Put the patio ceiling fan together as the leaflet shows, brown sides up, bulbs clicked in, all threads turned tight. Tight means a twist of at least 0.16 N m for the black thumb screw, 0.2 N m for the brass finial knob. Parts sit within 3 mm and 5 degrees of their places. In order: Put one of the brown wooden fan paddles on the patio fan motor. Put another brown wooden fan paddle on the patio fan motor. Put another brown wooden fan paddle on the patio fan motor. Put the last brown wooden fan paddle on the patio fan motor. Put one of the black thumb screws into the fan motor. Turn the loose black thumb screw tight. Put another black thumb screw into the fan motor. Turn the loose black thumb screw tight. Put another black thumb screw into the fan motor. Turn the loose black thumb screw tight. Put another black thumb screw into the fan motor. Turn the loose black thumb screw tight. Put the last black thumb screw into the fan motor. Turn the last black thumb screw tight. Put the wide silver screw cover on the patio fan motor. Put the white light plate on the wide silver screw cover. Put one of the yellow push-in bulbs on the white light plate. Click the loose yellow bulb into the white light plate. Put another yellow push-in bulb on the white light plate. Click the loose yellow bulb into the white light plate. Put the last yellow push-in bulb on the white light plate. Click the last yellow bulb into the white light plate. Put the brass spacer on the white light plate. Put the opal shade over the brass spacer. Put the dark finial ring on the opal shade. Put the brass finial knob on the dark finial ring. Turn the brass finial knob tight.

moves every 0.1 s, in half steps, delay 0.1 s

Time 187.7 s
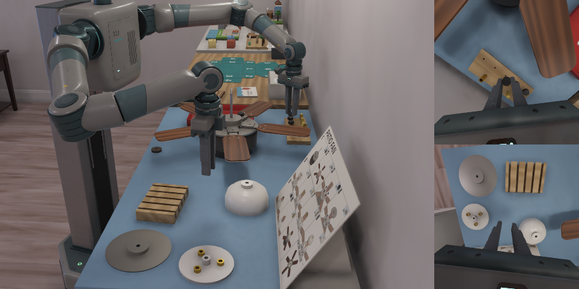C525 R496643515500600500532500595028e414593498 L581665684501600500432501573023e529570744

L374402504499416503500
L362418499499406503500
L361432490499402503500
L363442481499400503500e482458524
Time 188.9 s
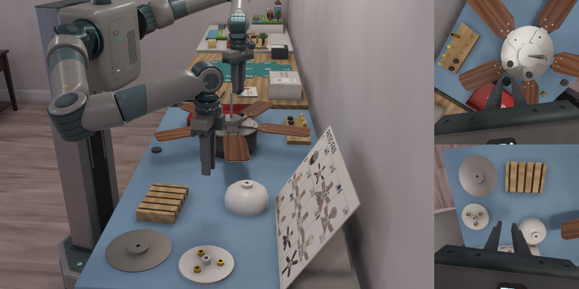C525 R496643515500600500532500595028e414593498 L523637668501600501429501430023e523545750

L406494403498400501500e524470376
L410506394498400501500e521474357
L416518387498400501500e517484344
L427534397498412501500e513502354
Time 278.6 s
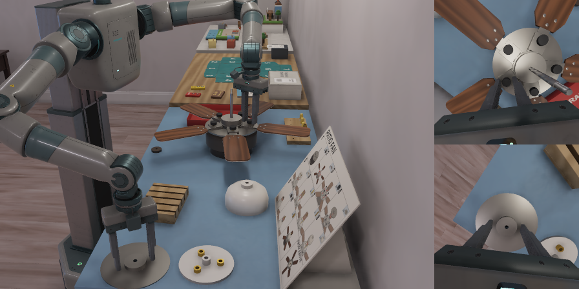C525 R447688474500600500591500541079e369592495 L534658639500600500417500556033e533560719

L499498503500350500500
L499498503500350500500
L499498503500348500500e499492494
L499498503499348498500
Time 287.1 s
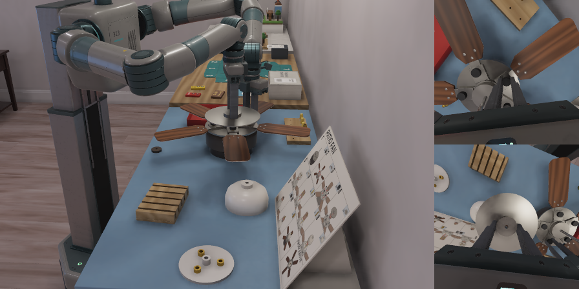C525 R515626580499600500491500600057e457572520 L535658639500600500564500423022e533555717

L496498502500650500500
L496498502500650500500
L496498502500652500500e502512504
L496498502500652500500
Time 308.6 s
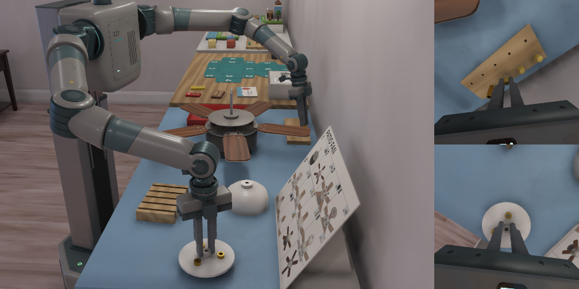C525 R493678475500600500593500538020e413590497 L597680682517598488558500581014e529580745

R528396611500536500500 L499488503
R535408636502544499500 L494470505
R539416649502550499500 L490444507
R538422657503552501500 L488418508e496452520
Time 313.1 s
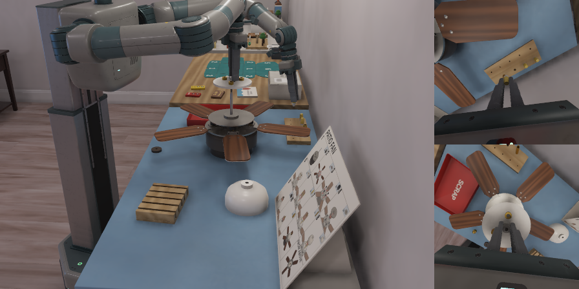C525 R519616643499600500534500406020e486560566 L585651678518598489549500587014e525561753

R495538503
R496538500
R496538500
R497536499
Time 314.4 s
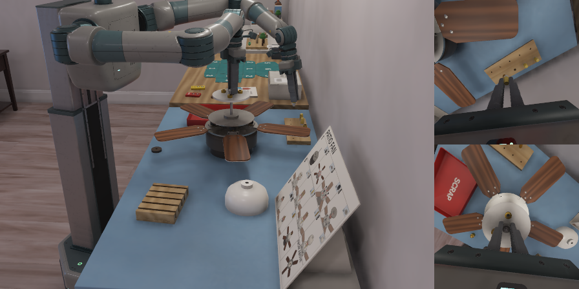C525 R518630644500600500534500406020e487568566 L585651678518598489549500587014e525561753

R497570499
R496568500
R496556500
R496542500
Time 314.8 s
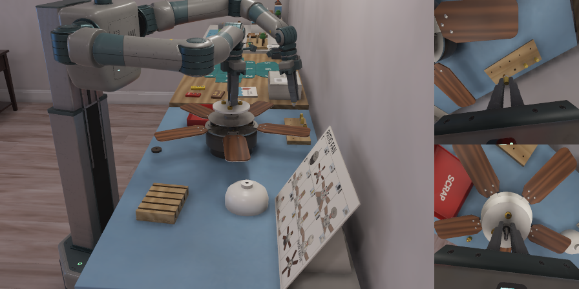C525 R518642644499600500534500406020e487576566 L585651678518598489549500587014e525561753

R496524497
R496510497500500500515
hold
hold
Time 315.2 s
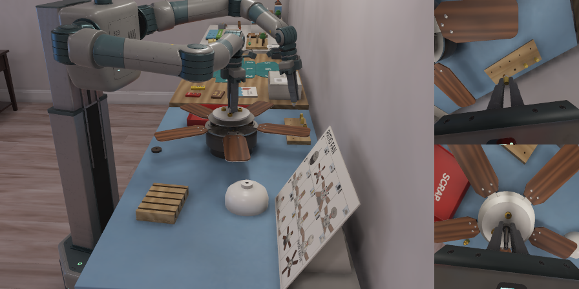C525 R518648644499600500534500406023e486579566 L585651678518598489549500587014e525561753

R497498499
hold
hold
R497470499
R497440499
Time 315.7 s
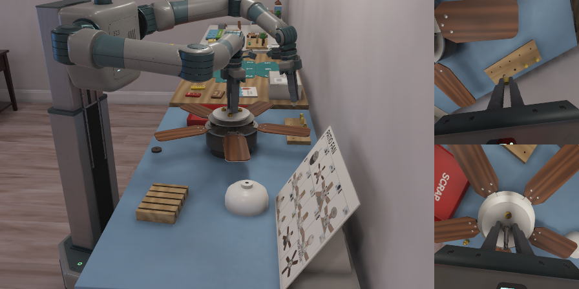C525 R518648644499600500534500406035e486579566 L585651678518598489549500587014e525561753

R497410499
R497396499
R496388495500502500500
R498388486500506500500 L492496497
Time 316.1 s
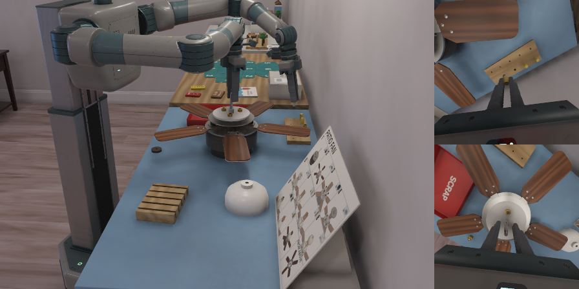C525 R518634644500600500534500406035e487572565 L585651678518598489549500587014e525561753

R500410445500524500500 L472490487500494500500
R503438399500542500500e466462423 L445480473500484500500
R505470361500558500500e450478393 L412466453500474500500
R506494343500566500500e440496382 L382456436500466500500
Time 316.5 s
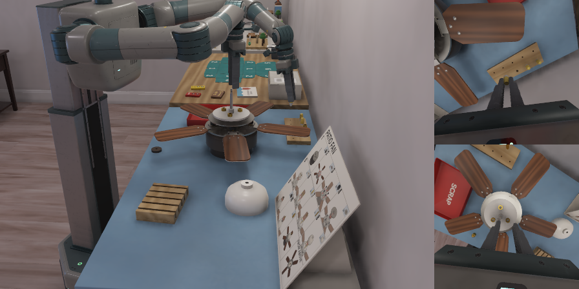C525 R519621635500600500520500402035e484563560 L580649676519598490545500589014e525560753

R507512336500568500500 L363452430501462502500
R507522337500568500500 L356450429501460502500
R506530340500568500500 L354450429501460502500e512452437
R507532346498566501500 L353450428501458502500e514450423
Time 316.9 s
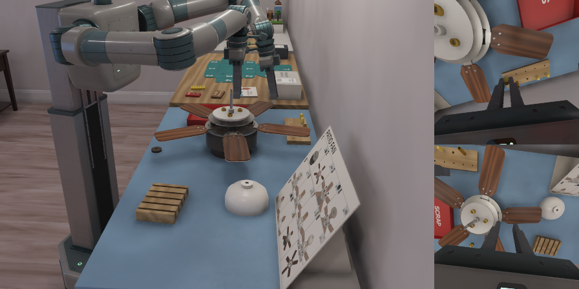C525 R521622608500600501482501402035e474563540 L559642664521598494525500597014e526554749

R504530368498556501500 L355448427501458502500e514446412
R502522397498542501500 L359452430501460502500e512452404
R500514438499526498500 L380458442501466502500e508458410
L406468456499474503500
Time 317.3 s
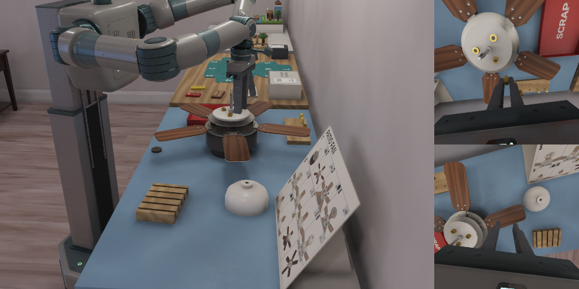C525 R522627588499600501453500412035e464566527 L536634652521598499502500600014e528545736

R498500492 L442480474499484503500
hold
L488496497500496500500
hold
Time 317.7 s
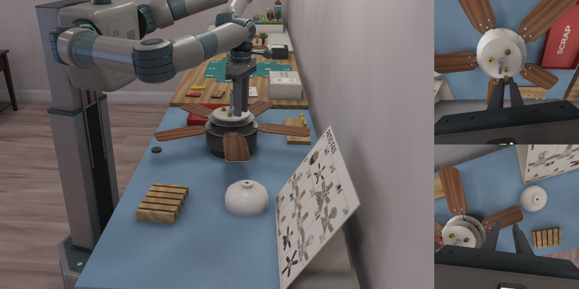C525 R522628585500600501450501413035e462566525 L527631647520598501493500600014e529541727

hold
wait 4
R499498503
L499498503
R499498503
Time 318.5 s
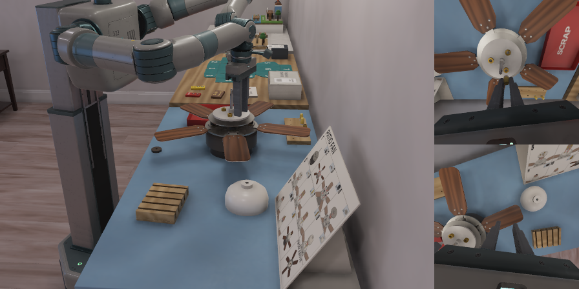C525 R522628585500600500450500413035e462566525 L526631647521598501493500600014e529541726

hold
hold
hold
L497516499
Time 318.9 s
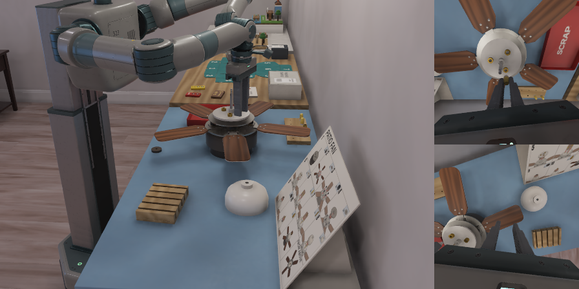C525 R522628586500600500450500413035e462566525 L527631647521598501493500600014e529541726

L498534501
L498542501
L500538500
L498532501
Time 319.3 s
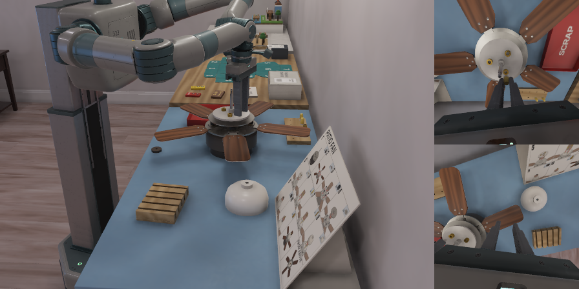C525 R522628586500600500450501413035e462566525 L527636647521598502492500600014e529544726

L498530501
L496530500
R498498501 L497528499
L497520499
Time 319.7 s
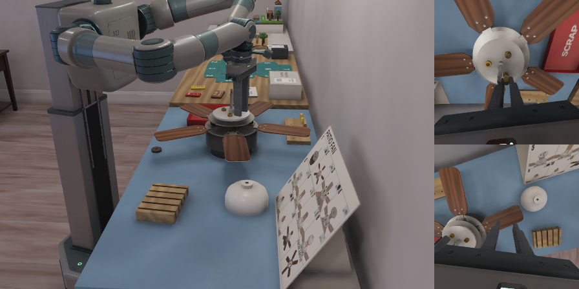C525 R522628586500600500450501413035e462566525 L527641647521598502492500600014e531547725

hold
hold
hold
hold
L498498501500500500520
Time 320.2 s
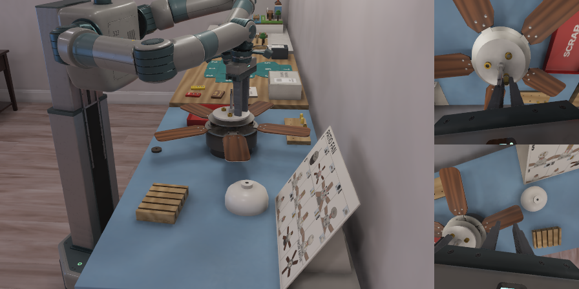C525 R522628586500600500450501413035e462566525 L527643647521598501493500600014e531549724

hold
hold
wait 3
L496482500
L491454500e493468503
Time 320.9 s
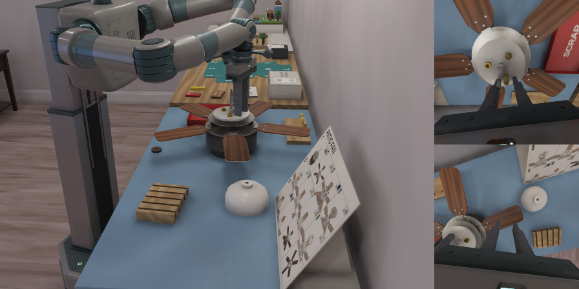C525 R522628586500600500450501413035e462566525 L527643647521598502493500600034e531549724

L489434501498492505500e488458508
L487432501499476516500
L492448502495462527500
L498468501494450534500
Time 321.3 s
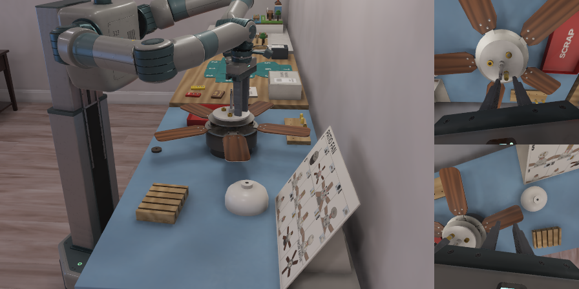C525 R522628586500600500450501413035e462566525 L525635647518598502488500599034e529544726

L503482501492454530500
hold
hold
L496498500499496503500
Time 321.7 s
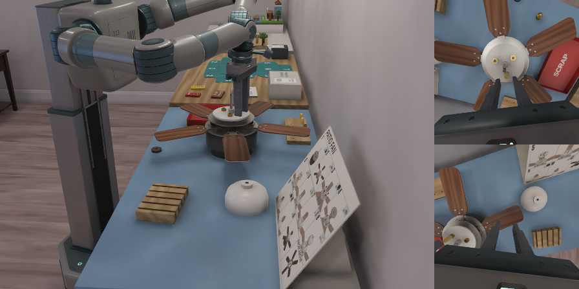C525 R523628586500600500450500413035e462566525 L526631647501600500465500594034e529545730

hold
hold
hold
L498520501
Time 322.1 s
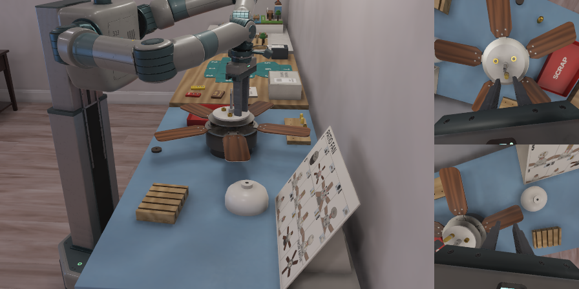C525 R522628586500600500450501413035e462566525 L525631647500600500463500593034e529545730

L496538500
L496548500
L496546500
L498544501
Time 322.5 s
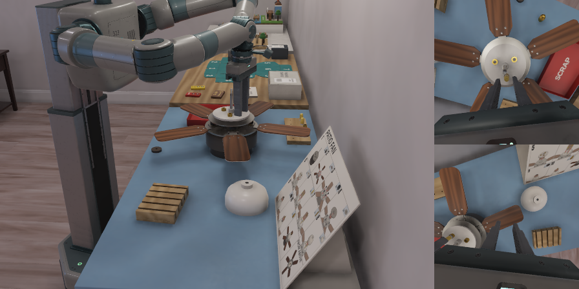C525 R523628586500600500450500413035e462566525 L525637647500600500463500593034e530548730

L498538501e505518491
L498526501e503512492
hold
hold
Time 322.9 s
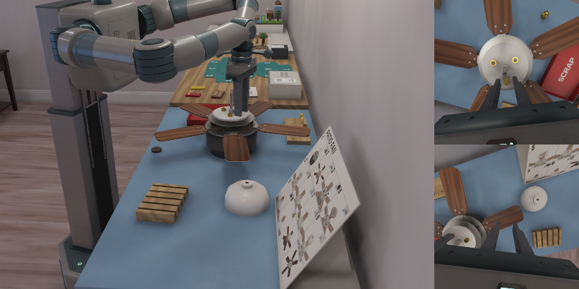C525 R523628586500600500450500413035e462566525 L525643647500600500463500593034e531551729

L497500499
L497500499500500500466
hold
L498498501
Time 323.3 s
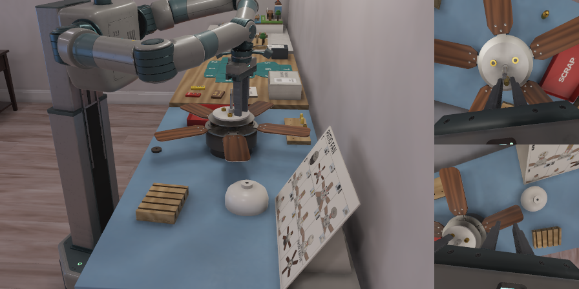C525 R522628586500600500450500413035e462566525 L525643647500600500463500593015e531552728

hold
hold
L498500501
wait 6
L498506501
L498512501
L498518501
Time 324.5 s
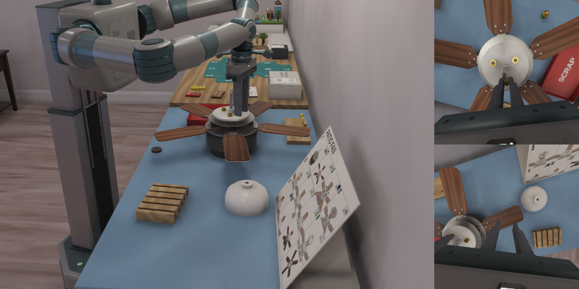C525 R522628586500600500450501413035e462566525 L525643647500600500463500593014e531552728

L497524499
L496528500
L496532500
hold
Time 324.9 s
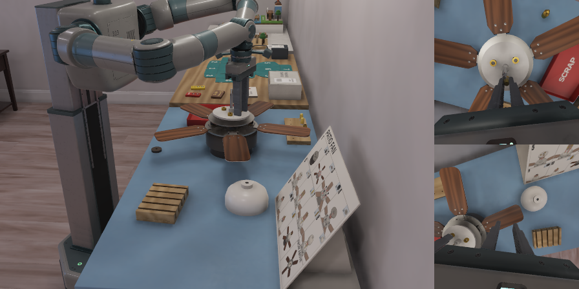C525 R522627586500600500450501413035e462566525 L525644647501600500463500593014e531552728

L496528500
L494518501
L494508501
L494500501
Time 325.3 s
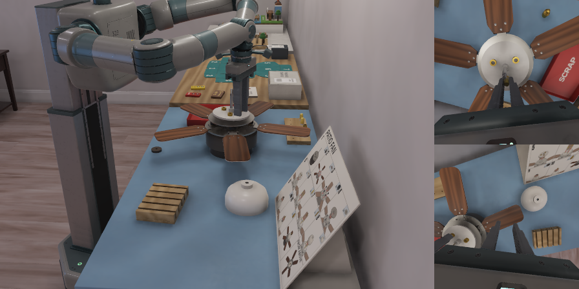C525 R522628586500600500450500413035e462567526 L526644647501600500463500593014e531552728

L494492501
L496490500
L496488500
hold
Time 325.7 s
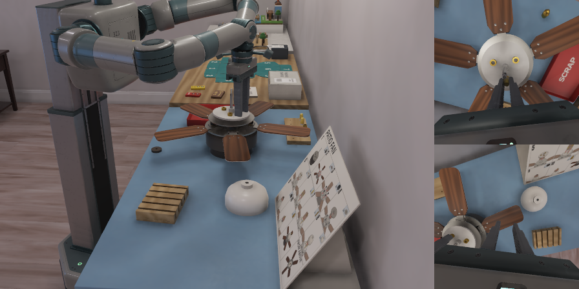C525 R523628586500600500450500413035e462567525 L526644647500600500463500593014e531552728

hold
hold
L496496500
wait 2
L496502500
L496506500
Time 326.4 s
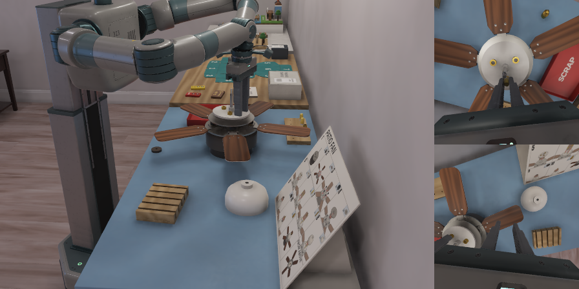C525 R523628586500600500450500413035e462566525 L526643647501600500463500593014e531552729

hold
L496504500500500500520
hold
hold
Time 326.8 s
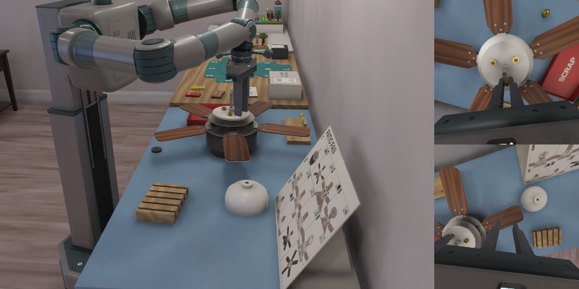C525 R523628586500600500450500413035e462566525 L526644647501600500463500593017e531552728

hold
hold
hold
L498494501
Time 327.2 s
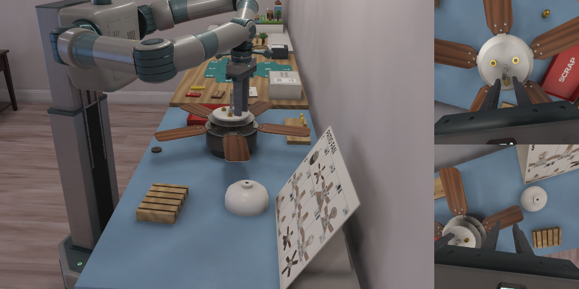C525 R522628586500600500450501413035e462566525 L525644647501600500463500593034e531552728

L497472499
L497444499
L498416501e489454510
L499402503e485446511
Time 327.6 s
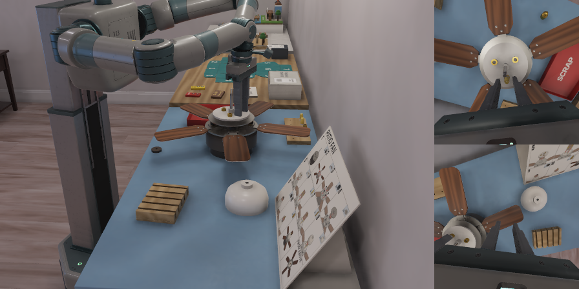C525 R523628586500600500450500413035e462566525 L525639647501600500463500593034e531551729

L511398510e484446517
L530408521502500499500e483456526
L563446545503498496500e486482542
L594486564503498492500e490508553
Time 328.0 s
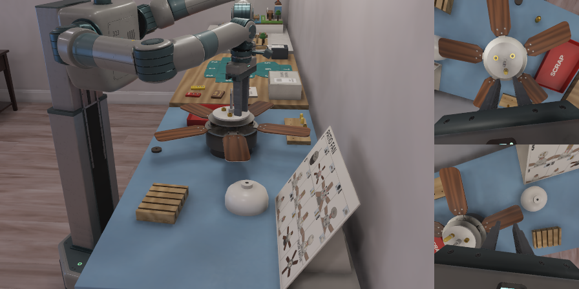C525 R522628586500600500450501413035e462566525 L528623649501600500463500593034e528542732

L617522580504498489500e494528558
L624542585504498489500e496538553
L624554585506498489500e498542547
L621560584506498489500e500546538
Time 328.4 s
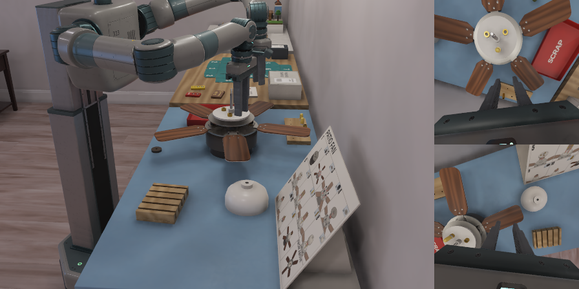C525 R523628586500600500450501413035e462566525 L547626662506600502462500592034e526544741

L621564582506498489500e501546530
L621566582505498487500e501546526
L621570582505498487500e502544519
L620570581505498487500
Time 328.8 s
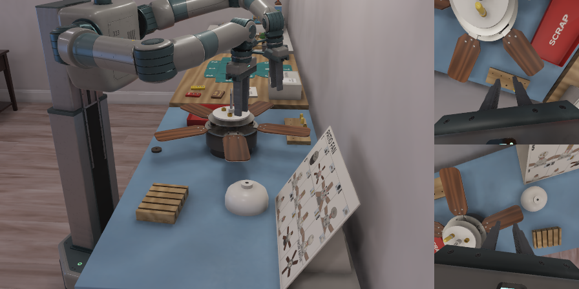C525 R523628586500600500450501413035e462566525 L567637675511599505461500592034e526551748

L617570580504498489500
L611568576504498489500
L593558562504498489500
L570544546
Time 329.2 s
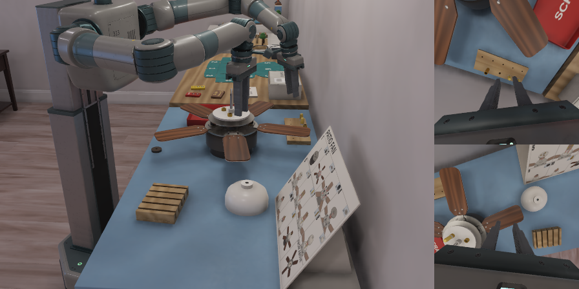C525 R523628586500600500450500413035e462566525 L586649688516598507459500591034e526558750

L541526527
hold
hold
L499498498501500497500
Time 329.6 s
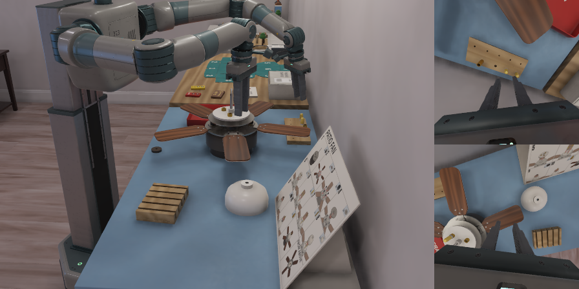C525 R523628586500600500450500413035e462566525 L593653693518598508459500591034e527563750

hold
hold
hold
hold
hold
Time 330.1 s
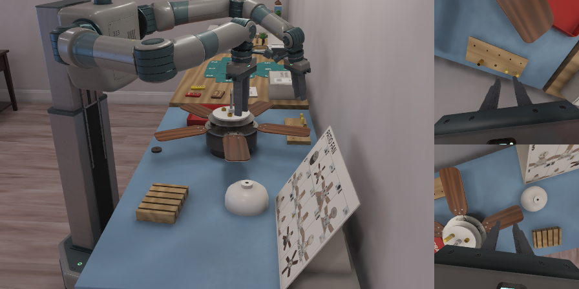C525 R523628586500600500450500413035e462566525 L593653693519598509459500591034e527563750

hold
L496496497
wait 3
L500518500
L505542502
L509562505
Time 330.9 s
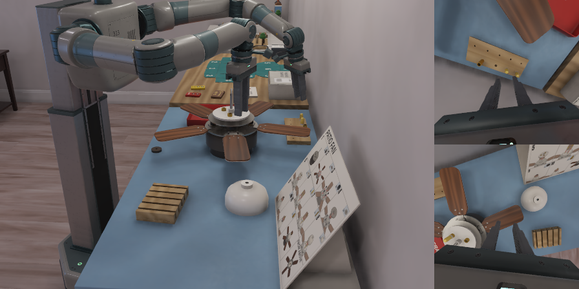C525 R523628586500600500450500413035e462566525 L593654693519598509459500591034e527563749

L511570506
L512574507
L512576507e511540473
L511574506e509542472
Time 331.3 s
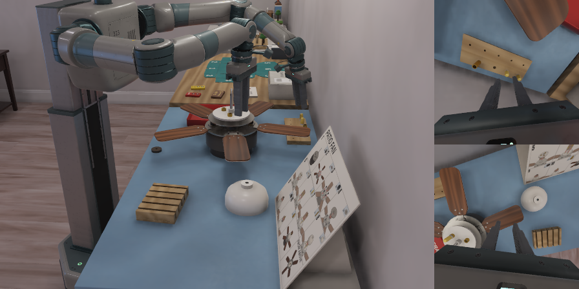C525 R523628586500600500450500413035e462566525 L595665694519598509459500591034e528569747

L511572506
L511560504
L507548506
L504528503
